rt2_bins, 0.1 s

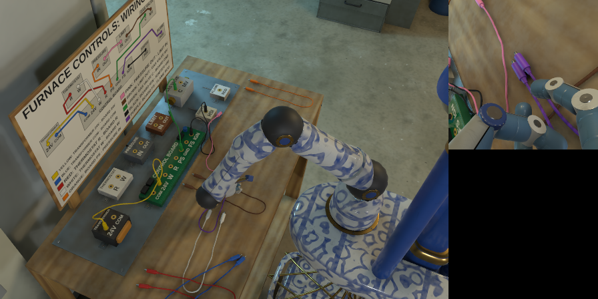R 456 7 886, 6 -77 -64, -5 63 -77, 26, tips 0 28 102, 15 9 146, -15 9 147. Base. Camera 127 798 2071, 26 -58 -77, -91 -42 1

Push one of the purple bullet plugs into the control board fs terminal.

0 131 124 125 128 128 121 209 128 128 128 128 128 128 128 128 128 128 128 128
